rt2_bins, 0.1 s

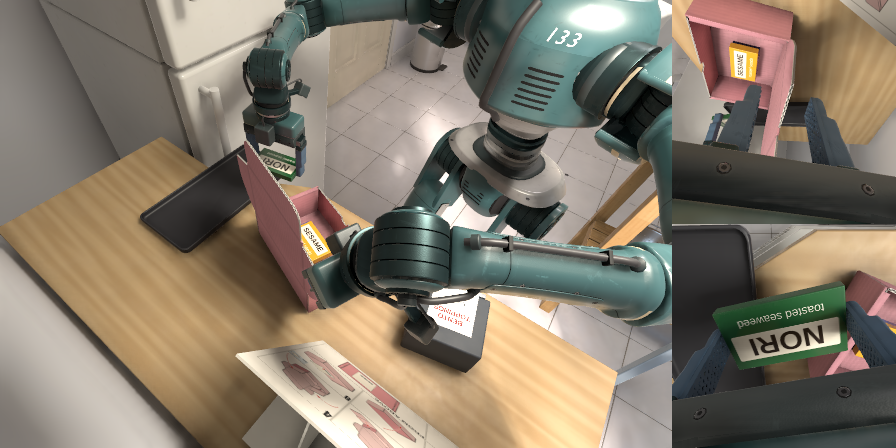R 470 -220 104, 0 1 -100, -53 85 1, 98. L 567 126 215, -1 -49 -87, 100 -2 1, 40. Base. Camera 728 333 647, -39 -50 -78, -83 56 6

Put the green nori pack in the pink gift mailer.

0 129 145 129 129 127 96 35 128 128 128 128 128 128 162 128 128 128
